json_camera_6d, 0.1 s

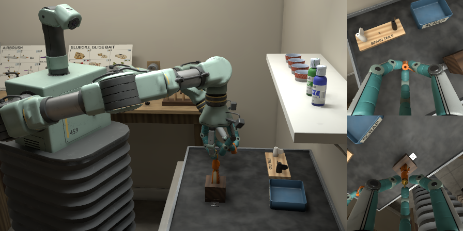R 123 107 1192, 3 94 34, -99 8 -15, 21, tips 0 -18 147, 16 9 147, -16 9 146. L 194 103 1369, 53 85 0, -10 6 -99, 12, tips 0 15 146, 12 -7 146, -11 -6 145. Base. Camera 667, -3 -94 -35
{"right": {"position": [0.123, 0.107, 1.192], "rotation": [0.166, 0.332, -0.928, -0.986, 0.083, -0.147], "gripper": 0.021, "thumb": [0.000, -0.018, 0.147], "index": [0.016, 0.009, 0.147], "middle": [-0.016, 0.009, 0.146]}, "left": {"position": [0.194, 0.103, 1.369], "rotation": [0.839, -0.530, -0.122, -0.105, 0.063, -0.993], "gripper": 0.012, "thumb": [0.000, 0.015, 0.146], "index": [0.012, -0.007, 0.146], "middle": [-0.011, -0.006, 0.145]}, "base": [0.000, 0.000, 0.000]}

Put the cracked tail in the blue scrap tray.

{"right": {"position": [0.123, 0.105, 1.191], "rotation": [0.664, 0.241, -0.708, -0.747, 0.252, -0.615], "gripper": 0.020, "thumb": [0.000, -0.018, 0.147], "index": [0.015, 0.009, 0.147], "middle": [-0.016, 0.009, 0.146]}, "left": {"position": [0.194, 0.103, 1.369], "rotation": [0.839, -0.530, -0.122, -0.105, 0.062, -0.993], "gripper": 0.000, "thumb": [0.000, 0.008, 0.143], "index": [0.005, 0.000, 0.142], "middle": [-0.009, -0.004, 0.144]}, "base": [0.000, 0.000, 0.000]}
